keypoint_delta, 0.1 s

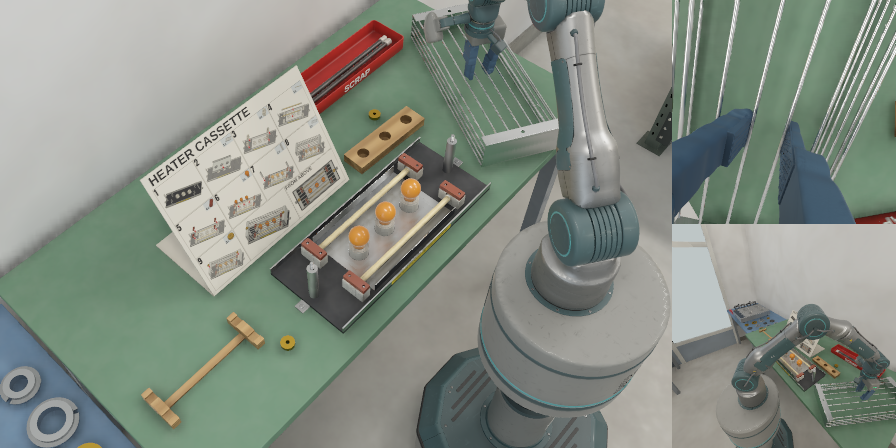R 313 1274 1360, -1 100 0, -96 -1 -29, 31. Base. Camera 1347, -1 82 58, 100 2 0

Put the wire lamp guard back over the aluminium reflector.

R500455501493499498511500504 B500500500
